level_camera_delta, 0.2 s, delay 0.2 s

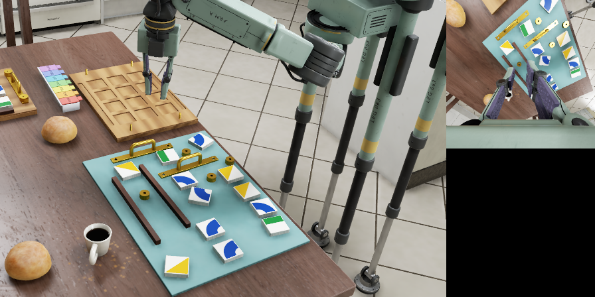R -70 712 1191, 0 100 1, 100 0 -6, 22. Base. Camera 986, 7 59 81, 99 -11 0

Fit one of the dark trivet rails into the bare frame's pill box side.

R480571424499468501500 B500500500
